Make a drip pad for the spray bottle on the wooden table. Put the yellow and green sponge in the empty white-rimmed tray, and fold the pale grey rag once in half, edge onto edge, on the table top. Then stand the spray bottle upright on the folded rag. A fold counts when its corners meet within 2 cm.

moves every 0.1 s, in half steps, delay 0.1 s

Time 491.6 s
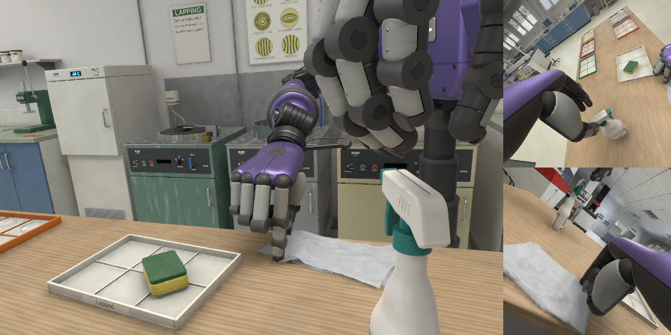C515 R509591416486593465465462414000t537577640i530583718m510576630r483571616l461568604e551519590 L536514327500600500600500503052t526457718i537379719m507379719r478378713l452374691e681483354

R489506514
R486506517i499503501
R488506518
R485506518i499504501
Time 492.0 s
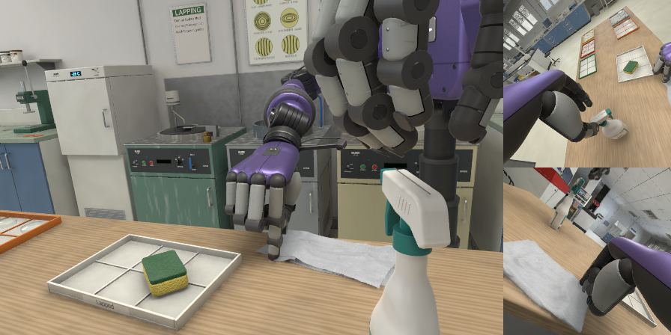C515 R505591418486592465465462414000t537577640i530582717m510576630r483571616l461568604e550519592 L536514327500600500600500504052t526457718i537379719m507379719r478378713l452374691e681483354

R486506517
R486506517
R490506515i499504501
R495506512
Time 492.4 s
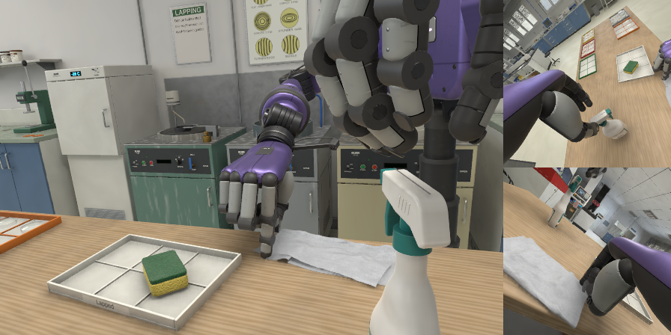C515 R502591420486592465465462414000t537577640i530582717m510576630r483571616l461568604e549519594 L536514327500600500600500504052t526457718i537379719m507379719r478378713l452374691e681483354

Ri499505502
hold
hold
L513498529498498499500
